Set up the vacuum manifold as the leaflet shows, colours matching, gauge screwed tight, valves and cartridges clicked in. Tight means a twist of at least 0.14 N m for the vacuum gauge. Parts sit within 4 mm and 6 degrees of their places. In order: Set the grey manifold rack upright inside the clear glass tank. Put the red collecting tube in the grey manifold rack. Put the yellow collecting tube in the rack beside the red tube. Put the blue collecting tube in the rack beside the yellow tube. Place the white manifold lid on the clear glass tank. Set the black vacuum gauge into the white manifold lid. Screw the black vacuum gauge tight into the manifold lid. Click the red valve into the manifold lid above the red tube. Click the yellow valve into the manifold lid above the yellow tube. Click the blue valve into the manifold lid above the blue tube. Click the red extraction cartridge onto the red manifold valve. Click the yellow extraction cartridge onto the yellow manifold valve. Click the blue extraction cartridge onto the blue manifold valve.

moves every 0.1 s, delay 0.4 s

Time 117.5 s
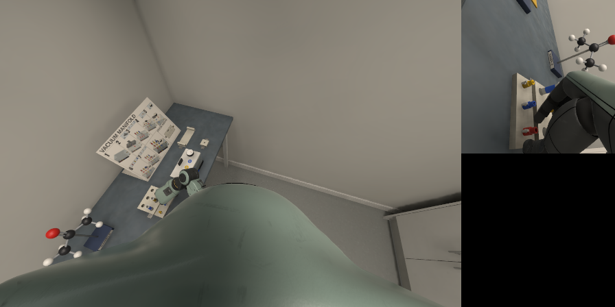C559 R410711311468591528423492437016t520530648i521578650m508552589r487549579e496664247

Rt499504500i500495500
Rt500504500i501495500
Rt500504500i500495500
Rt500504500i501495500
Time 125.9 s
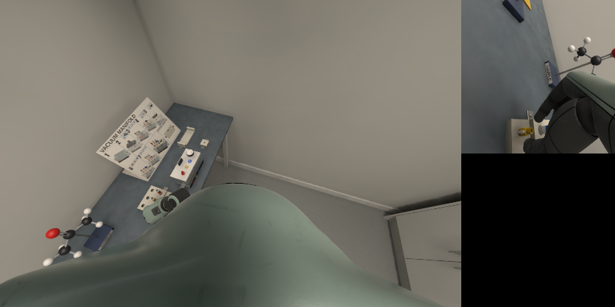C559 R402710290469590531418491444016t519532648i520581650m508553590r487548580e507663237

Rt500503500i501496500
Rt500503500i501496500
Rt500503500i500496500
Rt500504500i500496500
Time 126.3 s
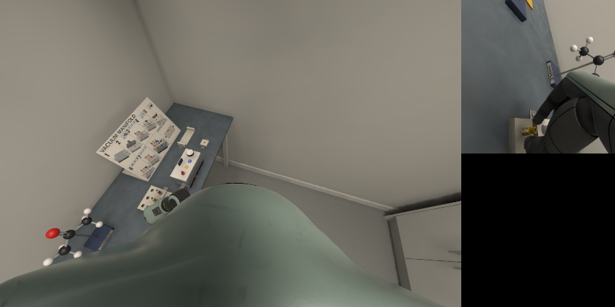C559 R402711290469590531418491444009t520536648i521576650m508553590r487548580e507663237

Ri500496500
Rt499504500i500496500
Rt500504500i501495500
Rt500501499i500498499
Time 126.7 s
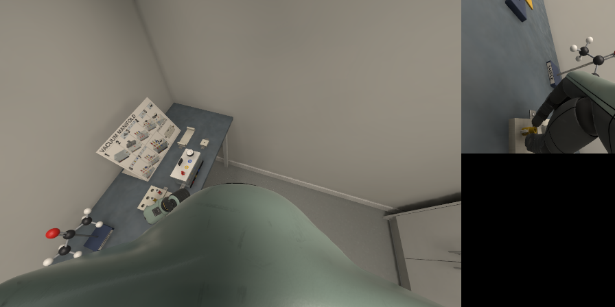C559 R402710290469590531418491444003t520540648i521571650m508553590r487548580e507663237

Rt501504499i501495498m500500498r500500499
Rt501509497i501491496m500499496r500500496
Rt501510497i502491497
Rt501510497i502491497m500500496r500500496
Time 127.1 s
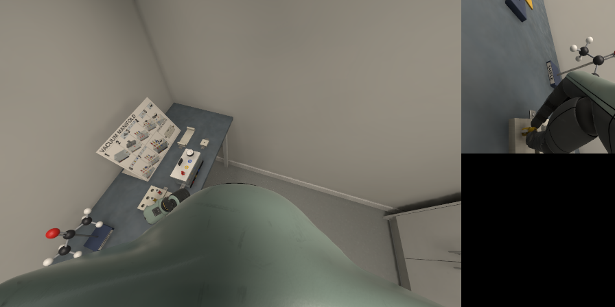C559 R402710290469590531418491444000t520542649i522568651m508553590r487548580e507663237

R500498500m500500496r500500497
R501490501m500500496r500500497
R502481504m500500496r500501497
R507476512
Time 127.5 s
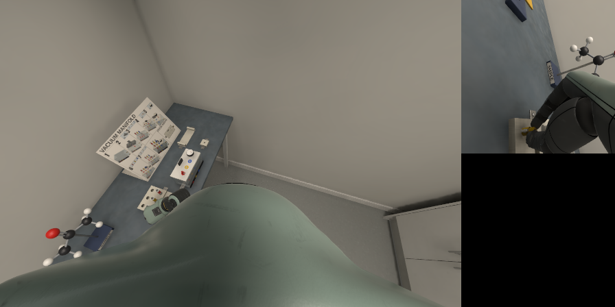C559 R402710290469590531418491444000t520543648i522567650m508552585r487548575e507663237

R512473522m500500496r500501497
R517469531
R521467538500499500500m500501497r500501497
R523467542
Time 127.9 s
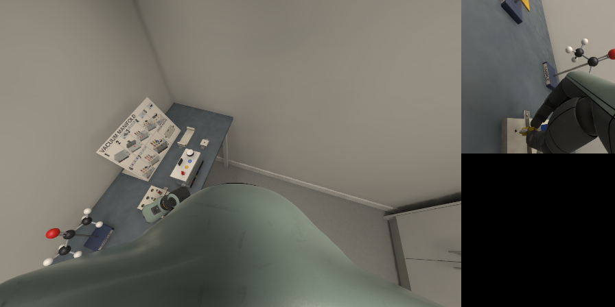C559 R404703292469590531418491444000t520543648i523567650m508552580r487549571e506663237

R524469544499499499500
R525471545i501491497m500501499r500501499
R525472546
R525476545
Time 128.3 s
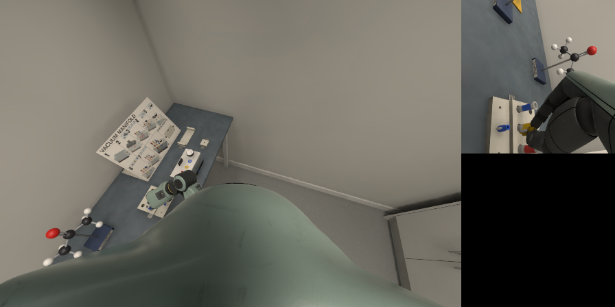C559 R412689308467590530419490443000t520543648i523567650m508553576r487550568e499663243

R525480544
R523487541500499499500
R520495536
R516504529
